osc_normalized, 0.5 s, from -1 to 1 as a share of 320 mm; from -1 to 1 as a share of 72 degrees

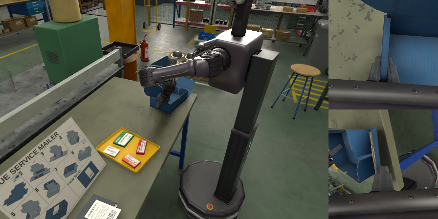R 461 -246 942, -3 69 -72, 3 -72 -69, 0. L 456 128 893, 43 4 -90, 3 -100 -3, 10. Base. Camera -308 1118 1742, 48 -66 -58, -80 -60 3

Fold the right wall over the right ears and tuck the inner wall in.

[-0.001, 0.035, -0.028, 0.000, 0.000, 0.000, 0.93, 0.000, -0.001, 0.000, 0.000, 0.000, 0.000, 0.85, 0.000, 0.000, 0.000]
